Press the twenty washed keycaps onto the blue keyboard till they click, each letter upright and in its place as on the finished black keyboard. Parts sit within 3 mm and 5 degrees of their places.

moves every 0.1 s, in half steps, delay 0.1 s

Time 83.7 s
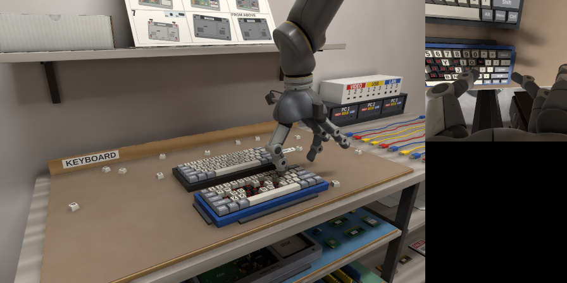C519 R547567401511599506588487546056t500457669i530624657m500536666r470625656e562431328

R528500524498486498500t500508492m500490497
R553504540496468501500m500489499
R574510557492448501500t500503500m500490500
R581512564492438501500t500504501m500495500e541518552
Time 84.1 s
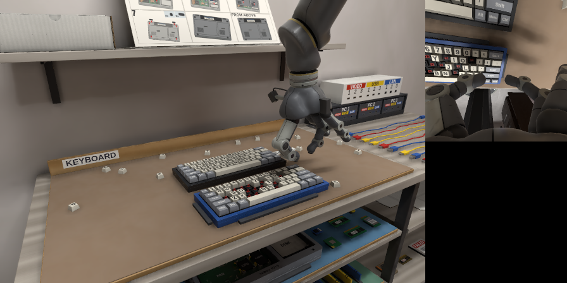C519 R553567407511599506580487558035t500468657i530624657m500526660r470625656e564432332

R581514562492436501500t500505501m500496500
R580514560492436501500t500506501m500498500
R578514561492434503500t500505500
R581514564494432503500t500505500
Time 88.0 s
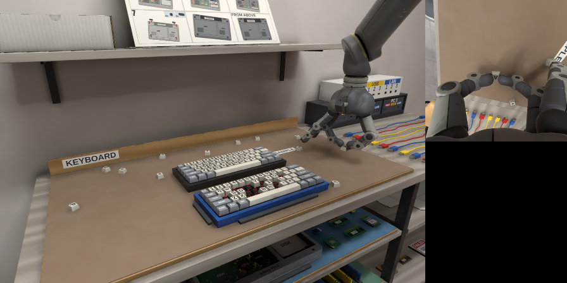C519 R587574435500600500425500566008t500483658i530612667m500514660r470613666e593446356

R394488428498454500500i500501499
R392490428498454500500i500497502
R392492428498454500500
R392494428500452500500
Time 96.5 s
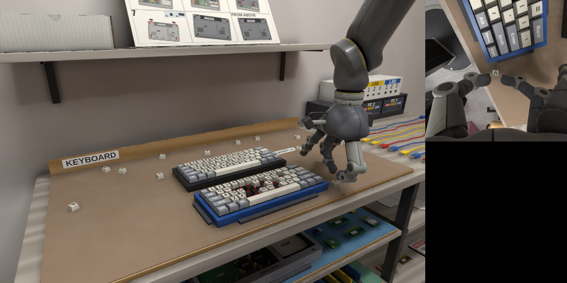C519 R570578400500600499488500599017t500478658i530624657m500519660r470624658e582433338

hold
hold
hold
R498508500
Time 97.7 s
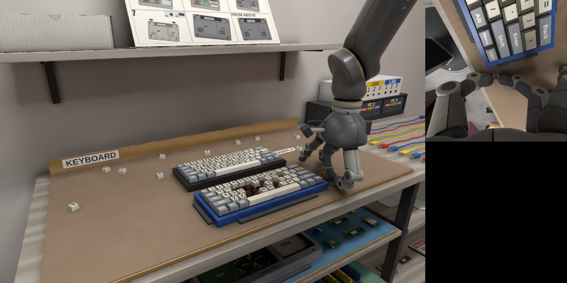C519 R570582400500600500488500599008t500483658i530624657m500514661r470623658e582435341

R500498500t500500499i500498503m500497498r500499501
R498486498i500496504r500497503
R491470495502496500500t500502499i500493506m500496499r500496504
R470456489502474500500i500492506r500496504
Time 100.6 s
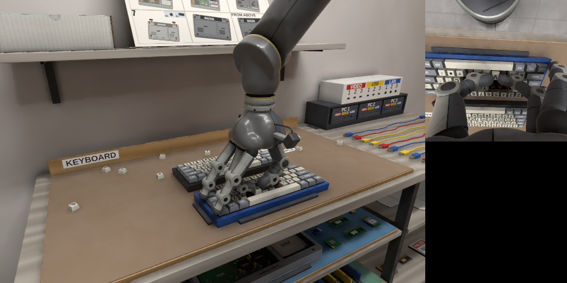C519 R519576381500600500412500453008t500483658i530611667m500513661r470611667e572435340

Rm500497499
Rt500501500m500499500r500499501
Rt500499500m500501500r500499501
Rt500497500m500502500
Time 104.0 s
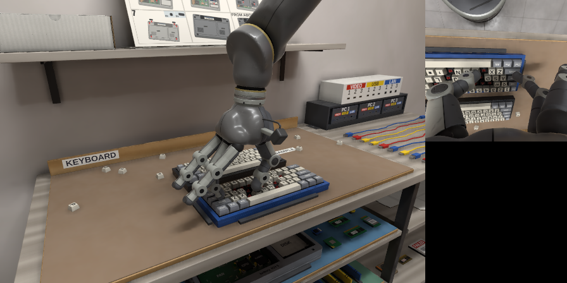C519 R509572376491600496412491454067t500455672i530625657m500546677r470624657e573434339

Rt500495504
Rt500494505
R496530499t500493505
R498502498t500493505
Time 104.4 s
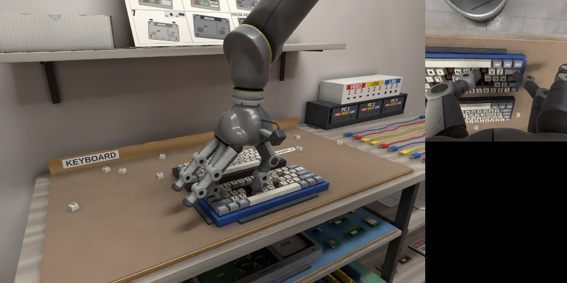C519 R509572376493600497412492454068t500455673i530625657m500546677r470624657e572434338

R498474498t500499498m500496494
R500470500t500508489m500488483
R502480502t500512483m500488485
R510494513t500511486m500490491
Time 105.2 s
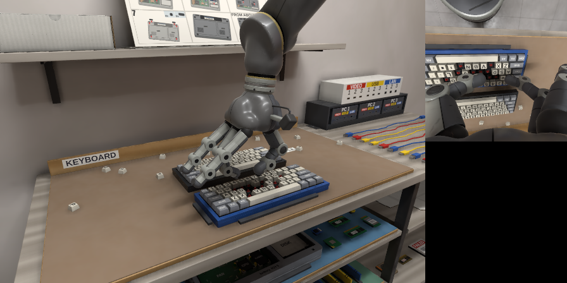C519 R515567382488599494411486457034t500468657i530625657m500525660r470624657e578433337

R591510591499528496500t500505501m500497500
R593510593499528494500t500506501
R594510595499530494500t500505500
R593512593501530496500t500505500
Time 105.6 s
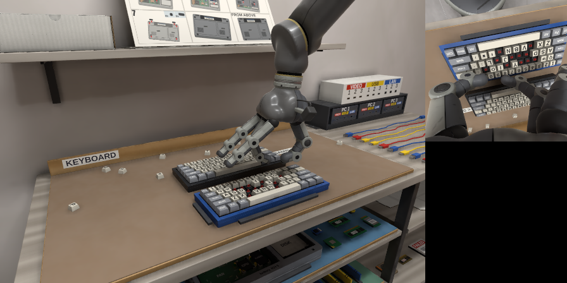C519 R535569402490599495404489476024t500472658i530625657m500520660r470624657e585436344

R593512593501530496500t500504500
R593510593501530494500t500500499m500498499r500499501
R593512593501530494500t500500499i500497503m500497499r500495505
R591512593501530496500t500501499i500499500m500499499r500500501
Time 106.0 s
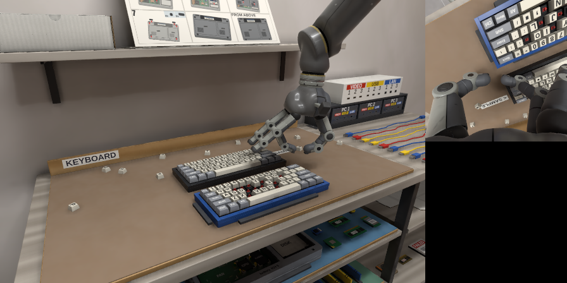C519 R556571423492600496400492500019t500477658i530625657m500519660r470624657e591442353

R592512595503530495500t500502499i500498502m500498499r500496503
R592512595503530495500t500502501i500502498m500502501r500502498e525548547
R591512593503530495500t500502501r500504496e525554547
R593514593503530495500m500502501r500505496e522558547
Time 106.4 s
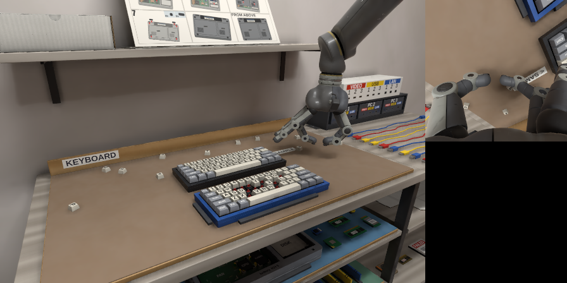C519 R579574447495600499404495526017t500478658i530624658m500518660r470619662e598456366

R589514589503526495500i500503497r500505496
R577512579504522497500r500504496
R563510565502516498500r500502498
R543506544502508498500r500503498
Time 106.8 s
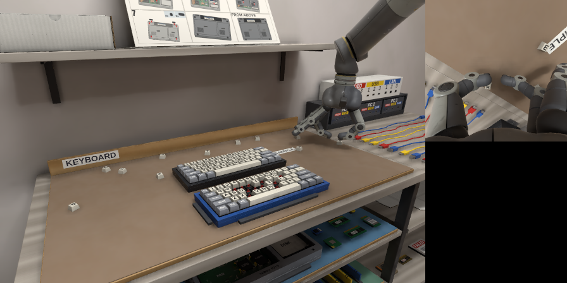C519 R596577464496600500410497543017t500479658i530622660m500519660r470623659e601467374

R522504527
R510502513502502500500i500504496r500502498
hold
R500500500
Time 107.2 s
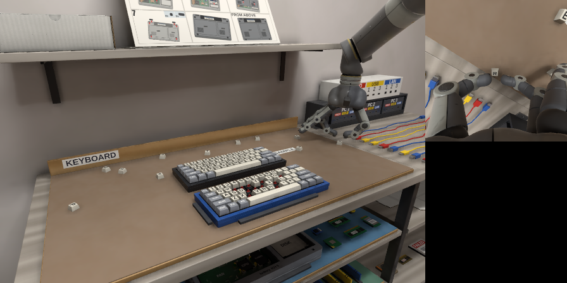C519 R603578472497600501412497547017t500479658i530622660m500519660r470625657e602474378

R500498498
hold
hold
R500508500
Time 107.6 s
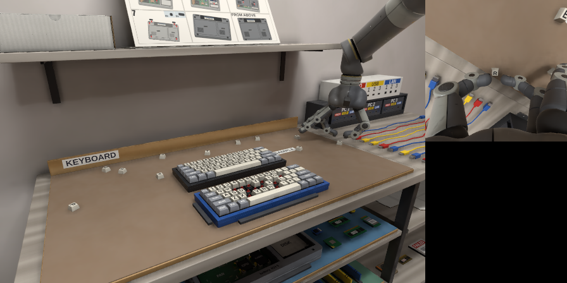C519 R603578471497600501412497547017t500479658i530622660m500519660r470625657e602474378

R500516500
R500520500
R500518500t500504500i500503497m500496500
R500512500t500505500m500495500
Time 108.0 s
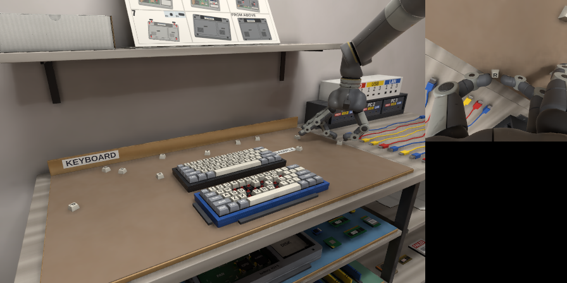C519 R603581471497600501412497547017t500479658i530622660m500519660r470625657e602475379

R500506500t500505500m500495500
Rt500504500m500495500
Rt500504500m500495500
Rt500500498i500503497m500497498r500498502
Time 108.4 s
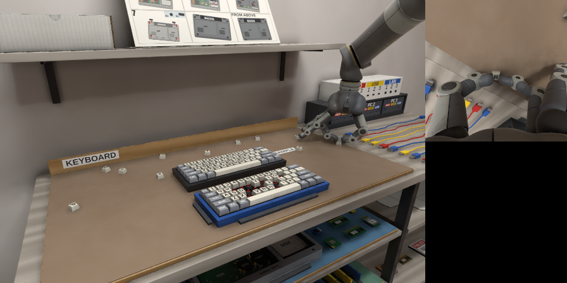C519 R603582471497600501412497547008t500483659i530621660m500515661r470625657e602476379

R498500498i500500499r500494505
R493492493i500498501r500493506
R481476485502504498500t500502499i500499501m500497499r500494505
R458468464502520498500i500501499m500497499r500494505
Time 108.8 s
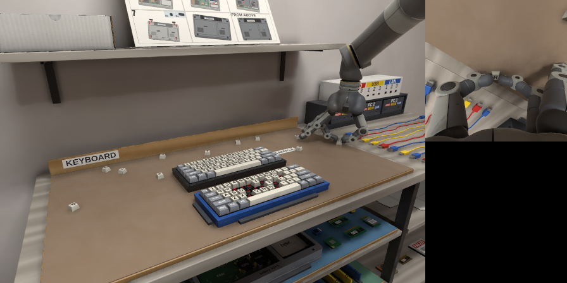C519 R602581470497600501412497547008t500482658i530616665m500514660r470619662e601472378

R434466441500536498500
R418472426498550498500
R410478419498560498500i500497502r500499500
R408484417500566498500
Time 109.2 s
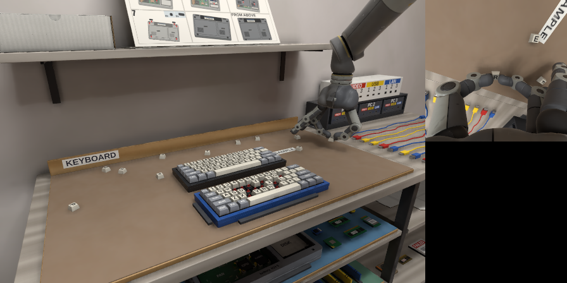C519 R587575457499600502431498572008t500483658i530617663m500514660r470614666e591456367

R408486415500568498500i500495503r500499500e445442448
R406490416500568500500i500496503r500497502e446450450
R406492417500568500500e439458449
R406494417500570500500e439464449
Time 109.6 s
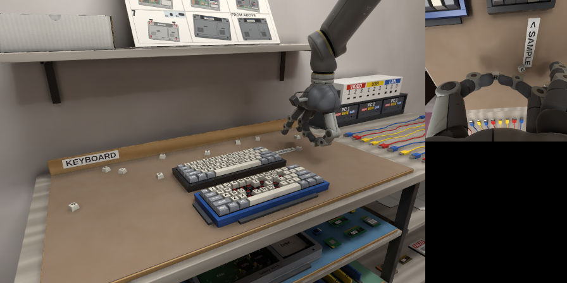C519 R566572438501600503477497597008t500483658i530612667m500514660r470612667e577444355

R408494417502570500500e441468448
R410496417502568498500e446474450
R410498419500568498500
R411500421502566500500
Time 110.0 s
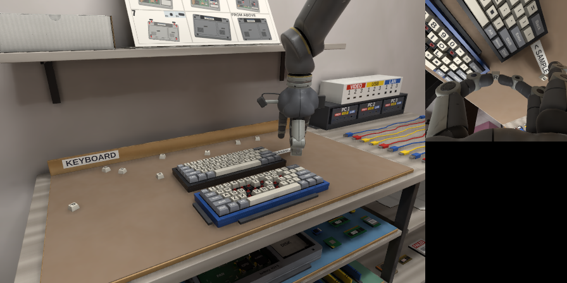C519 R546571419504600503530495595008t500483658i530611668m500514660r470611668e565438343

R411502421502564500500
R410502419504564499500
R410504419504562499500
R418506428502554500500
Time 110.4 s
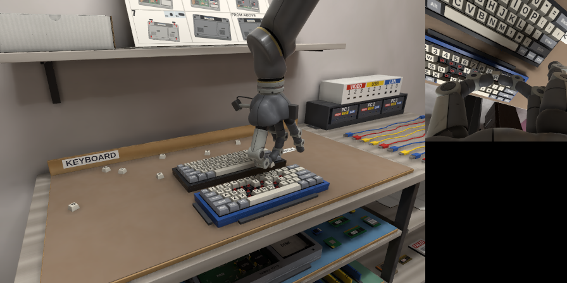C519 R526571401506600504572493569008t500483658i530611668m500514660r470611668e555435333

R432510440502542500500
R453512459502524502500
R474510476500508502500
R490506489498502500500
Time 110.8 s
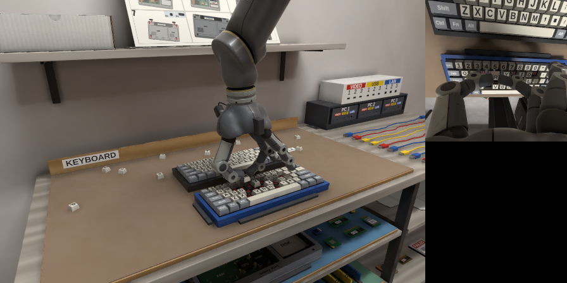C519 R513573389507600504588492548008t500483658i530611668m500514660r470611668e549435329

hold
R498500500
hold
hold
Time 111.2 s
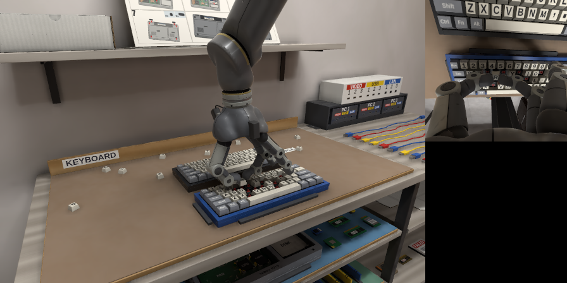C519 R512574388507600503588492547008t500483658i530611668m500514660r470611668e548436329

R502506502
R502514502
R502516502
R502512500
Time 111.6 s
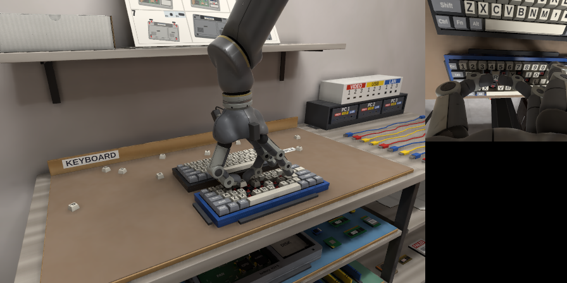C519 R512576388507600503588492547008t500483658i530611668m500514660r470611668e547436330

hold
R500502500
R500502500t500501500m500499500
Rt500499500m500501500
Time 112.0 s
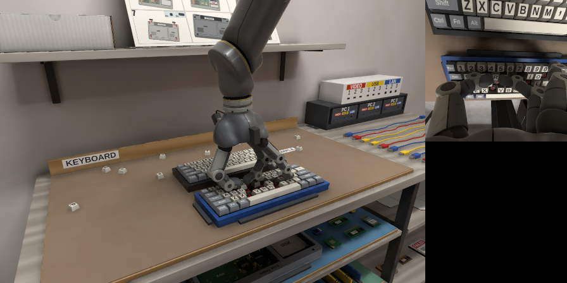C519 R512577388507600503588492547008t500483658i530611668m500514660r470611668e547437331

Rt500498500m500502500
Rt500497500m500503500
Rm500502500
Rt500497501m500502500
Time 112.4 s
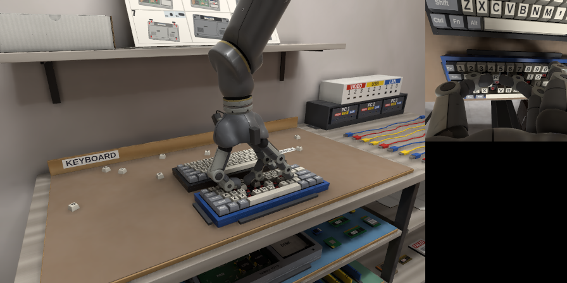C519 R512577388507600503588492547011t500482657i530611668m500516661r470611668e547437331

R498496500502500500500t500488502i500506496m500510500r500506496
R500490500t500479502i500509493m500515500r500510493
R500488500t500478501i500510492r500510492
R500488502t500485500i500505496r500507494
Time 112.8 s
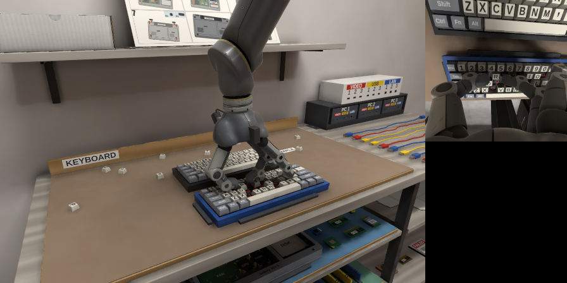C519 R512576388507600504588492547029t500472659i530617664m500524661r470616664e548436330

R500492502t500498500i500508493r500505496
Rt500505499i500505496
hold
Ri500501499
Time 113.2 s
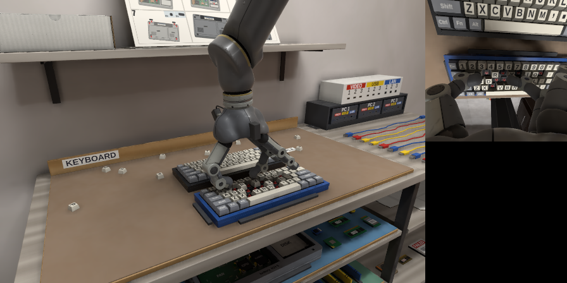C519 R512574388507600504588492547046t500462658i530624658m500531661r470624657e548436329

R502498500t500499501m500504501
R511490506502500498500t500495508i500502498m500512514
R525482514501500496500t500488516m500513516r500500499
R535478519501500496500t500490514
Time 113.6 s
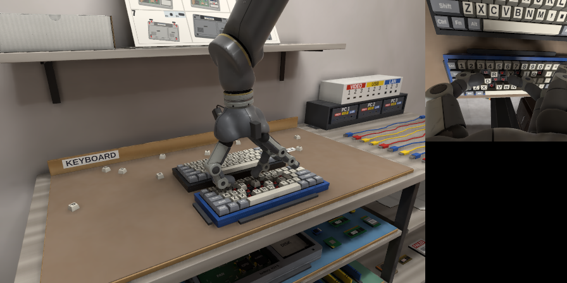C519 R514573389508600505588490547056t500461663i530623659m500540670r470624658e549435328

R540480520503500495500t500494508i500503497r500501499
R533486515503500495500t500497503
R522492511501500496500t500501500
R511502506
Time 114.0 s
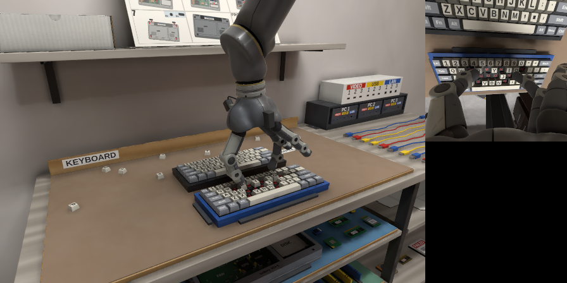C519 R521569393511599506588487547071t500451676i530623659m500545677r470625656e552434327

R503510504t500501499
R500520500
R500528500
R502536502
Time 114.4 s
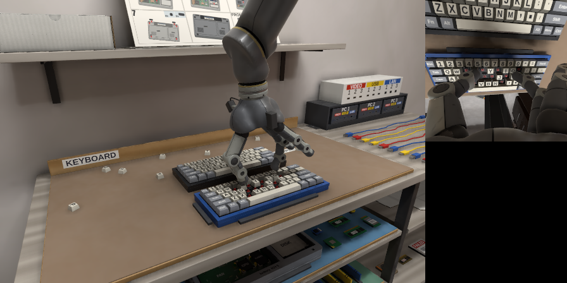C519 R522571394511599506587487547068t500454674i530622659m500545677r470625657e551434329

R504540501t500497502
R504540501t500495503
hold
R507536503t500492504
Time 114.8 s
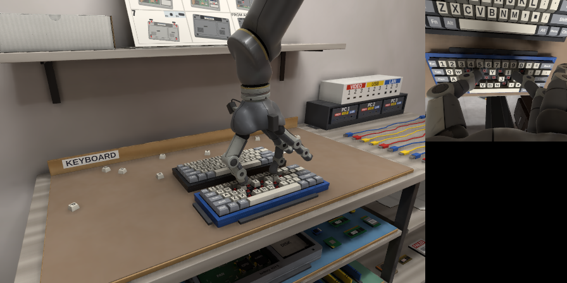C519 R522572394507600505588491548065t500457672i530622659m500545677r470625657e552434330

Rt500491504
R506534501t500490505
R504508501
R504476501t500495500i500502498m500498496
